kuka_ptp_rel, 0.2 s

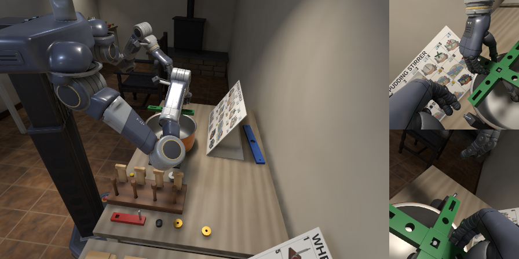R joints 26 58 -69 106 66 -78 -1, 400 35 220, -6 3 -100, 34 94 1, 21, tips 11 29 124, 20 65 125, 3 65 125, -10 43 56, -22 42 51. L joints 69 65 -52 131 82 -99 14, 355 200 314, 0 0 -100, -82 57 0, 44, tips 15 -17 124, 24 -76 126, 6 -76 126, -10 -40 66, -21 -39 59. Torso joints 631. Base. Camera 247 -786 696, 23 78 -57, 97 -24 7

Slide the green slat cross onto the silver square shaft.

R: PTP_REL {A1 1.31, A2 -3.24, A3 -2.55, A4 -0.43, A5 -2.66, A6 2.02, A7 -1.91}
R: GRIP(6.4)
L: GRIP(44.6)
